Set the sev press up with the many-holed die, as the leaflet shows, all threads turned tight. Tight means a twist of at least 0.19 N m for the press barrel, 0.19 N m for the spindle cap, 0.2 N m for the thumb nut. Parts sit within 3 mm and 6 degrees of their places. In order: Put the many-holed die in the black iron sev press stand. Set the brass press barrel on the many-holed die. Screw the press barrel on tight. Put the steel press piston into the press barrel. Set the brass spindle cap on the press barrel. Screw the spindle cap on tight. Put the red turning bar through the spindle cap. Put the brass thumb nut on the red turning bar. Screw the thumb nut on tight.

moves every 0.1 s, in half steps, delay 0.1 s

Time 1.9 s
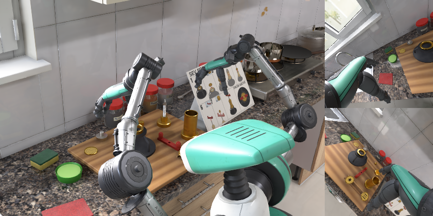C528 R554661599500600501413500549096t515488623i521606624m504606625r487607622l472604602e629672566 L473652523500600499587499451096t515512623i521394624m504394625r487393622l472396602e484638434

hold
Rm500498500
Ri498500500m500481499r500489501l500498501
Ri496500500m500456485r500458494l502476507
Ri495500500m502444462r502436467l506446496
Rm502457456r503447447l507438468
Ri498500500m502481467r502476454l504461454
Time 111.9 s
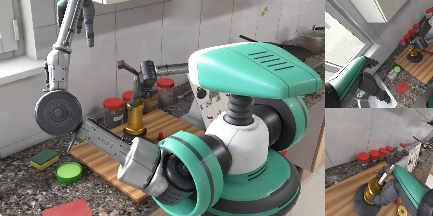C528 R481678599468595508523500597057t515510624i525581626m506583626r490543556l478541551e575632584 L452584509501600500546500411096t515512623i521394624m504394625r487393622l472396602e449604440

R503498499500506500500t508533494m499483496
R503498499500506500500
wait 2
Rt504520498i498490499m499490498
Rt500503500i500498500m500498500
Rt500499500i500501500m500501500
Rt500499500i500502500m500502500
Rt500499500i500502500m500502500
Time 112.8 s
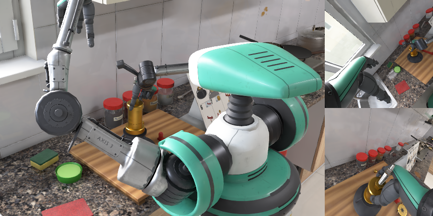C528 R482678599469595509526500597061t515507624i525582626m507584626r490543556l478541551e574632584 L452584509501600500546500411096t515512623i521394624m504394625r487393622l472396602e449604440

R500498500t500498500i500503500m500503500
Rt500494500i500507500m500507500r500499502l500499501
Rt500494500i499508500r500499504l500499503
Rt500496500m500504500l501497504
Rt500499500r500499507l501499506
R501496498t500501500r500499505l501500504
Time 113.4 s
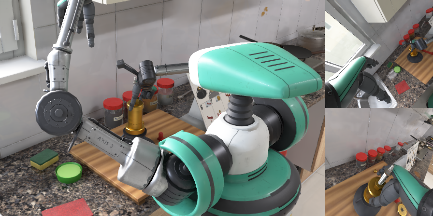C528 R482677599469595509526500596075t515501624i524591626m507592626r490542559l478540553e574632584 L452584509501600500546500411096t515512623i521394624m504394625r487393622l472396602e449604440

R501486498r500499505l501500503
R500472500l500500502
R500454500e500476496
R507448499l500500501
R524458493
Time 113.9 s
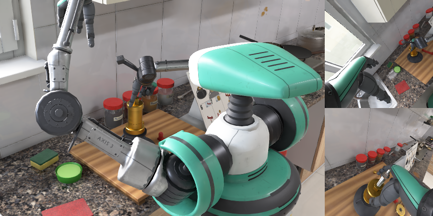C528 R482672599469595509526500596075t515502624i524592626m507592626r490540566l479539559e574629583 L452584509501600500546500411096t515512623i521394624m504394625r487393622l472396602e449604440

R535472489
R536486492l500500501
R526496494
R513500498
R503500499
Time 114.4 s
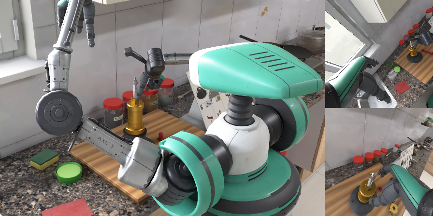C528 R489665597468594509526500596075t515502624i524592626m507592626r490540566l478539560e581627584 L452584509501600500546500411096t515512623i521394624m504394625r487393622l472396602e449604440

hold
hold
R505500503499492497500t500505500i500497500m500496500
R511502508498480495500t500510500i500492500m500490500
R523514512499466493500t500512500i500490500m500488500
